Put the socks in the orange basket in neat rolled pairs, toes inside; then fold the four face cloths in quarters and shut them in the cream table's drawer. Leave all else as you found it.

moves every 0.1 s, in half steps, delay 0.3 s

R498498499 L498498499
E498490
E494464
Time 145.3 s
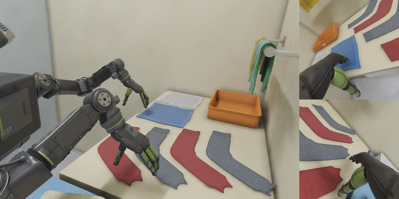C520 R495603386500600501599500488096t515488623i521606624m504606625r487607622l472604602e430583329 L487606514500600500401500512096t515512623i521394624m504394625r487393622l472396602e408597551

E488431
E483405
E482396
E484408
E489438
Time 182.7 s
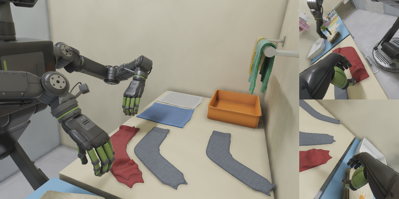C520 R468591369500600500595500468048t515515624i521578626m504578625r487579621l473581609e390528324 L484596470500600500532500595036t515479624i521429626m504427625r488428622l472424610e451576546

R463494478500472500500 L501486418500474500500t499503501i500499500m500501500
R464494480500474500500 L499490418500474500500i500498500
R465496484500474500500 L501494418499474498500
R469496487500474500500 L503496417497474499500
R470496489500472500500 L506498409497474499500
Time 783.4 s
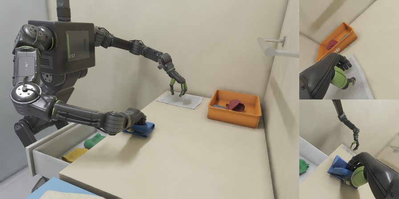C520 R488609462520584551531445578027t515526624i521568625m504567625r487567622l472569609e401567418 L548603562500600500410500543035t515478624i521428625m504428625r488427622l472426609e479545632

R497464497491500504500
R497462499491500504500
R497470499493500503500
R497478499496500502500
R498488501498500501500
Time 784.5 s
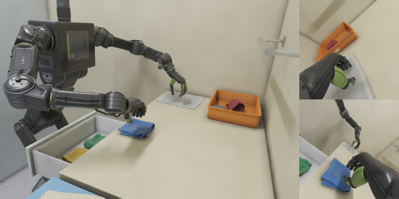C520 R488599460516590540533456584027t515526624i521568625m504567625r487567622l472569609e401559414 L548603562500600500410500543035t515478624i521428625m504428625r488427622l472426609e479545632

R506498530483500507500
R511498536479502507500
R512500538477502508500
R513500540476502510500
R513500540476502510500
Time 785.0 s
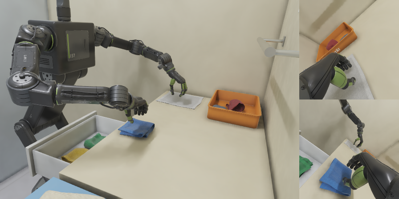C520 R490599466512595529535468588038t515520624i521573625m504573625r487574622l472575609e405556414 L548603562500600500410500543035t515478624i521428625m504428625r488427622l472426609e479545632

R512502538475502509500
R511504536475500509500e549474518
R511508536476500510500e553472523
R512514538476502510500e555482531
R512522538476502510500e553488536
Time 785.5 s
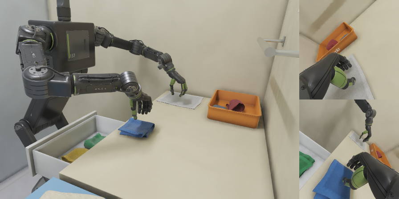C520 R493601476503600507538492592038t515520624i521573625m504573625r487574622l472575609e417550417 L548603562500600500410500543035t515478624i521428625m504428625r488427622l472426609e479545632

R511528535476502510500
R508532523479502507500
R503536512483502505500
R500534504491500504500
R496532502
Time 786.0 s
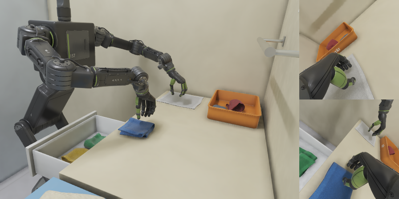C520 R496608484494599486539516591038t515520624i521573625m504573625r487574622l472575609e430547426 L548603562500600500410500543035t515478624i521428625m504428625r488427622l472426609e479545632

R497526499
R497516499
R497506499
hold
hold
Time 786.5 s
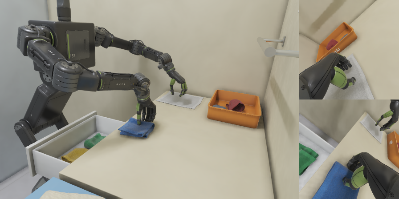C520 R497615485492598482539520590038t515520624i521573625m504573625r487574622l472575609e432549429 L548603562500600500410500543035t515478624i521428625m504428625r488427622l472426609e479545632

R495502493494500502500t500504500i500496500m500496500r500495500l500495500
R493502490489500505500
R493502490487500506500t500504500i500496500m500496500r500495500l500495500
R494502492489500505500t500503500i500496500m500496500r500495500l500495500
R494502492487500506500m500496500r500495500l500495500
R494502492487500506500t500503500i500497500m500496500r500495500l501495500
